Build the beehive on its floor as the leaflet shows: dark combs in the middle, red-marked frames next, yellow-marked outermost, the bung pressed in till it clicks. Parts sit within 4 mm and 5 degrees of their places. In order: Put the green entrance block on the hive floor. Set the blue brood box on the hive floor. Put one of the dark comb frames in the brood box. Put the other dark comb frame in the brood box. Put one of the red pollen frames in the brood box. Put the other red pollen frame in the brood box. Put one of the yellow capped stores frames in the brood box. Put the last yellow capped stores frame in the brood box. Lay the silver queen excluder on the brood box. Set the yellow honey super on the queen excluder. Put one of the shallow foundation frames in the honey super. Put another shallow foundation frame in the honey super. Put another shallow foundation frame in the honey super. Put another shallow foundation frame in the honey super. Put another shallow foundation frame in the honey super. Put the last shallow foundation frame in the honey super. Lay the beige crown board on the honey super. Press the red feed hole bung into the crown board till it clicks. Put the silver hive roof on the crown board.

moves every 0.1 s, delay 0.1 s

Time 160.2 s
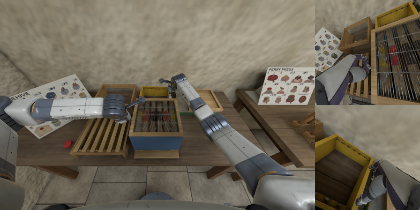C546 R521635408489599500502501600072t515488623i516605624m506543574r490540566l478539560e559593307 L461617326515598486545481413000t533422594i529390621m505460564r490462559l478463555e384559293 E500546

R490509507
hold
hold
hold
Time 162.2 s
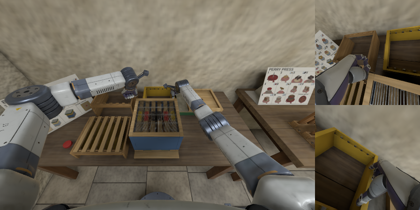C546 R529644412489599501500499600071t514488623i515604624m506543574r490540566l478539560e557592307 L464617376521597491563479425000t533422594i529390621m505460564r490462559l478463555e403559307 E500546

R521483503503501507500i500502499 L509515548501493499500e543508516
R530493506505501510500t502500500 L513526543501494499500e547513514
R530500506505501509500i502500500 L515536534501495499500
R523500504504501507500t502499500 L516539524502497500500
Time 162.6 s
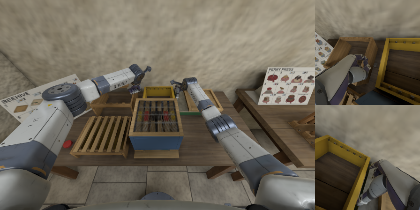C546 R538638414479598506501494600071t513488623i514606623m506543574r490540566l478539560e565594306 L468624395524597493569478431000t533422594i529390621m505460564r490462559l478463555e420562314 E500546

R512499502502501504500 L513533515502498500500
L508522509
L504511505
hold
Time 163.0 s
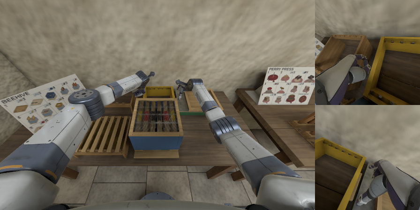C546 R542637415475596509503491600072t515487623i515606623m506543574r490540566l478539560e568595305 L472636401524597495571479433000t533422594i529390621m505460564r490462559l478463555e435569316 E500546

hold
hold
hold
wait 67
R499509500 L500507500500499500500
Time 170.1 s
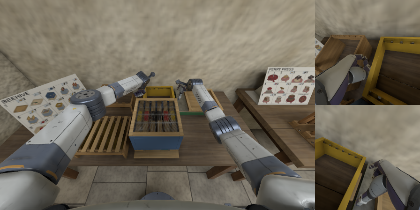C546 R542637415475596509503491600072t515487623i515606623m506543574r490540566l478539560e568595305 L472636401524597495571479432000t533422594i529390621m505460564r490462559l478463555e436570316 E500546

R498518501500499500500 L501515499
R496526502 L502522499500499500500
R495527503500499500500 L503523499500499500500
R491520501 L506517500
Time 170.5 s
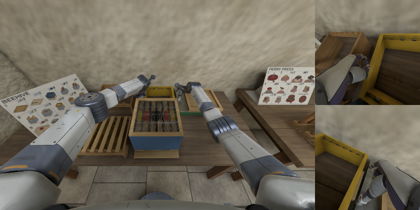C546 R541644415475596509502492600072t515487623i515606623m506543574r490540566l478539560e566595305 L473642401524597496571479433000t533422594i529390621m505460564r490462559l478463555e438572315 E500546

R489510500500499500500 L511509499
R487502500501499501500 L518502498
R487499500 L522500497500502499500
R487499500500500502500 L524499496
